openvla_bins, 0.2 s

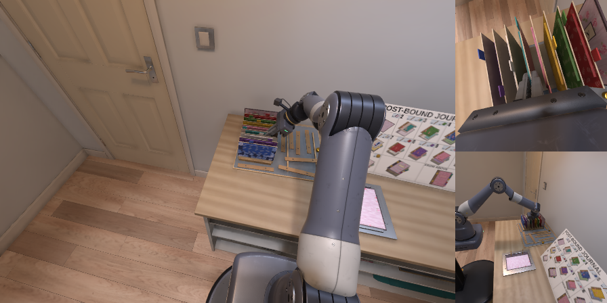R 179 -79 857, -55 42 72, 19 -78 60, 5. Base. Camera 731, 0 -64 -77

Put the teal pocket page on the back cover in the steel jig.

128 127 128 127 128 128 0 128 128 128
